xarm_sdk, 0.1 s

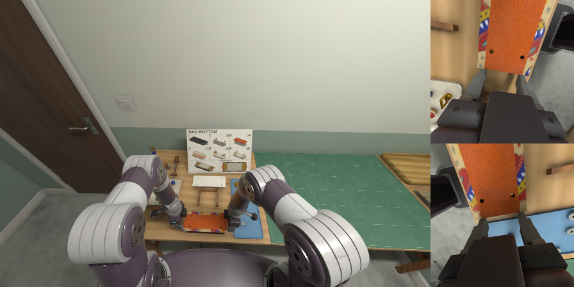R 327 -64 49, 0 10 -100, 100 -1 0, 60. L 328 185 49, 0 -10 -100, -100 1 0, 60. Base. Camera 25 3 887, 72 2 -69, 3 -100 0
right.set_servo_cartesian([327.3, -63.7, 49.0, -179.9, -5.5, 89.7])
right.set_gripper_position(546)
left.set_servo_cartesian([328.4, 185.0, 49.4, 179.9, -5.6, -90.3])
left.set_gripper_position(543)
base.move(0.0, 0.0, 0.0)

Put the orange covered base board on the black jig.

right.set_servo_cartesian([328.0, -61.9, 47.3, -179.9, -5.9, 89.9])
left.set_servo_cartesian([327.8, 182.9, 47.7, 179.9, -6.1, -90.0])
base.move(0.1, 0.0, 0.0)
